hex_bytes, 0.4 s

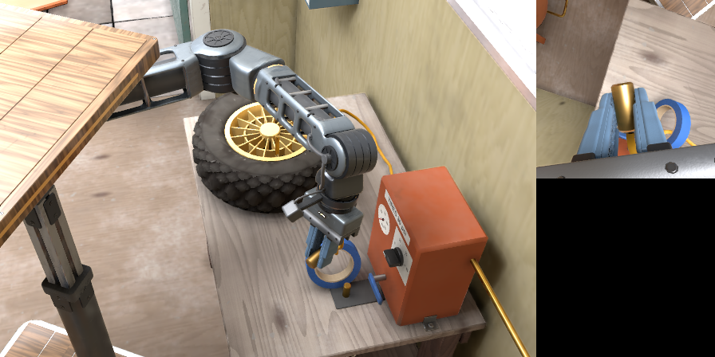R 92 901 689, -16 98 -14, -67 0 75, 20. Camera 1165, 0 72 70, 100 0 0

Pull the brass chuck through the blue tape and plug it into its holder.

8077FA7F68008007FEFFF
